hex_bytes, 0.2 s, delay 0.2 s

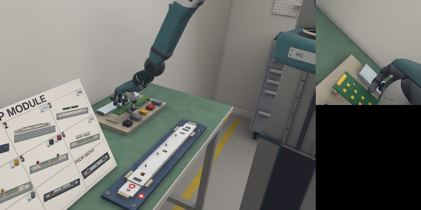R -89 547 1077, 0 100 1, -88 -1 47, 19, tips 17 23 108, 18 68 108, 6 44 63. Base. Camera 606, 4 43 90, 100 -9 0

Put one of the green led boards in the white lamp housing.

85F5CC80E7F082A804F4D800800800800800800800800800800800800
